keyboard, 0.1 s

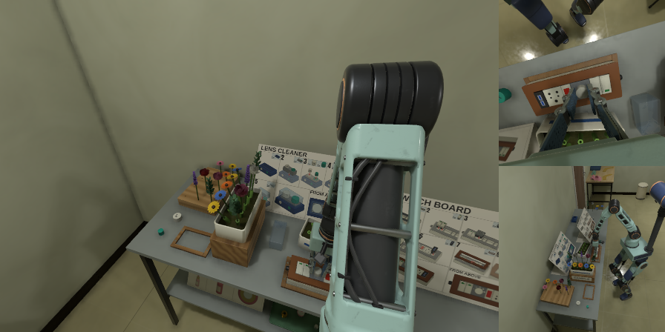R 224 681 393, 0 100 1, -95 0 31, 25. Base. Camera 1536, 0 57 82, 100 0 0

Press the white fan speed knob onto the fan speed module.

> f3 z17
